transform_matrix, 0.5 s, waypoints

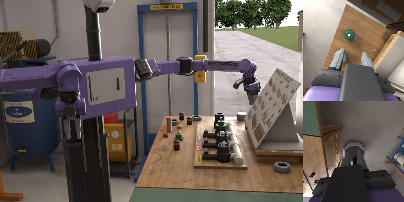R 390 -310 187, 0 0 -100, -50 -86 0, 23. L 402 756 94, 12 18 -98, 83 -55 0, 55. Base. Camera 1395 -799 553, -75 62 -23, 65 76 -4
right matrix: 0.863 -0.505 0.003 0.390 -0.505 -0.863 -0.001 -0.310 0.003 0.000 -1.000 0.187; gripper: 0.023
left matrix: 0.537 0.835 0.122 0.402 0.815 -0.551 0.178 0.756 0.216 0.003 -0.976 0.094; gripper: 0.055
base: 0.000 0.000 0.000

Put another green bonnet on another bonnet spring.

right matrix: 0.862 -0.506 0.001 0.390 -0.506 -0.862 -0.002 -0.310 0.002 0.001 -1.000 0.187
left matrix: 0.473 0.871 0.136 0.413 0.837 -0.492 0.241 0.812 0.277 0.000 -0.961 0.066
